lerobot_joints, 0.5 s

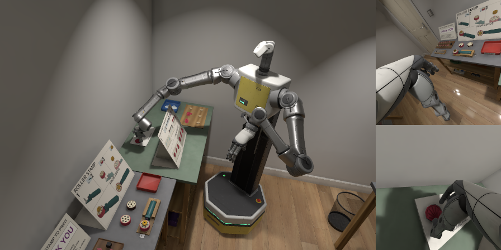R joints 53 55 -85 45 -118 69 -60, 600 -595 29, 0 0 -100, -23 -97 0, 27, tips 15 21 123, 16 82 124, 7 47 81, -11 43 71. L joints 40 46 -28 144 43 -116 68, 525 204 395, 0 0 -100, -100 0 0, 104, tips 9 10 133, 25 -112 135, 6 -113 135, -11 -113 131. Torso joints 833. Base. Camera 1472 722 1273, -60 -56 -57, -72 69 8
{"right_j1.pos": 53.2, "right_j2.pos": 54.6, "right_j3.pos": -84.7, "right_j4.pos": 44.9, "right_j5.pos": -117.8, "right_j6.pos": 69.5, "right_j7.pos": -60.4, "right_grip.pos": 26, "right_thumb_x.pos": 14.8, "right_thumb_y.pos": 21.1, "right_thumb_z.pos": 122.7, "right_index_x.pos": 16.2, "right_index_y.pos": 82.0, "right_index_z.pos": 124.4, "right_middle_x.pos": 6.7, "right_middle_y.pos": 46.9, "right_middle_z.pos": 80.6, "right_ring_x.pos": -10.8, "right_ring_y.pos": 43.4, "right_ring_z.pos": 71.4, "left_j1.pos": 40.5, "left_j2.pos": 45.9, "left_j3.pos": -28.1, "left_j4.pos": 144.4, "left_j5.pos": 42.8, "left_j6.pos": -115.8, "left_j7.pos": 67.5, "left_grip.pos": 100, "left_thumb_x.pos": 8.8, "left_thumb_y.pos": 10.0, "left_thumb_z.pos": 133.1, "left_index_x.pos": 24.9, "left_index_y.pos": -112.4, "left_index_z.pos": 134.9, "left_middle_x.pos": 6.5, "left_middle_y.pos": -112.6, "left_middle_z.pos": 135.3, "left_ring_x.pos": -11.3, "left_ring_y.pos": -113.3, "left_ring_z.pos": 131.3, "t1.pos": 832.7, "forward.pos": 0.0, "left.pos": 0.0, "turn_left.pos": 0.0}

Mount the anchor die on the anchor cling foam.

{"right_j1.pos": 53.0, "right_j2.pos": 65.4, "right_j3.pos": -83.2, "right_j4.pos": 58.4, "right_j5.pos": -110.9, "right_j6.pos": 81.8, "right_j7.pos": -44.0, "right_grip.pos": 22, "right_thumb_x.pos": 15.1, "right_thumb_y.pos": 23.6, "right_thumb_z.pos": 122.4, "right_index_x.pos": 16.8, "right_index_y.pos": 77.8, "right_index_z.pos": 123.5, "right_middle_x.pos": 5.9, "right_middle_y.pos": 46.9, "right_middle_z.pos": 80.2, "right_ring_x.pos": -10.8, "right_ring_y.pos": 42.9, "right_ring_z.pos": 71.2, "left_j1.pos": 40.5, "left_j2.pos": 45.9, "left_j3.pos": -28.1, "left_j4.pos": 144.5, "left_j5.pos": 42.8, "left_j6.pos": -115.9, "left_j7.pos": 67.6, "left_grip.pos": 100, "left_thumb_x.pos": 8.8, "left_thumb_y.pos": 10.0, "left_thumb_z.pos": 133.1, "left_index_x.pos": 24.9, "left_index_y.pos": -112.4, "left_index_z.pos": 134.9, "left_middle_x.pos": 6.5, "left_middle_y.pos": -112.6, "left_middle_z.pos": 135.3, "left_ring_x.pos": -11.3, "left_ring_y.pos": -113.3, "left_ring_z.pos": 131.3, "t1.pos": 832.7, "forward.pos": 0.0, "left.pos": 0.0, "turn_left.pos": 0.0}
